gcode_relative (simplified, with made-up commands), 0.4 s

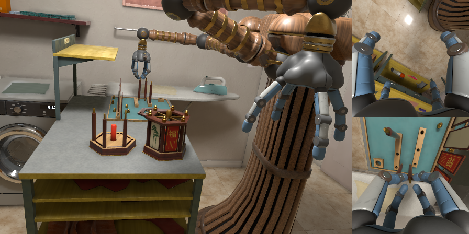R 676 -598 180, 0 0 -100, 90 -44 0, 28, tips 0 -24 178, 23 0 179, 0 24 178, -23 0 178. L 202 654 341, 0 0 -100, 0 -100 0, 195, tips 0 110 179, 110 0 179, 0 -110 179, -110 0 179. Base. Camera 511 1218 544, -6 -94 -33, -99 2 10

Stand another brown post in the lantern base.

T1 G91 G1 X0.5 Y-0.1 Z-29.6 A0.2 B0.4 C0.1 S27.3
